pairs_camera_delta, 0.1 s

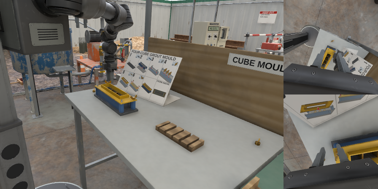R -206 -93 1257, -4 93 36, 59 31 -74, 37. L -359 -409 1157, -4 93 35, 67 -24 70, 40. Base. Camera 1277, 4 -93 -36

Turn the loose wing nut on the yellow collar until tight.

R: position x=-9 y=+9 z=-23 rotation rx=-0.1 ry=+0.0 rz=-0.1 grip=+1 | L: position x=+0 y=+0 z=-1 | base forward=+0 left=+0 turn_left=+0.0
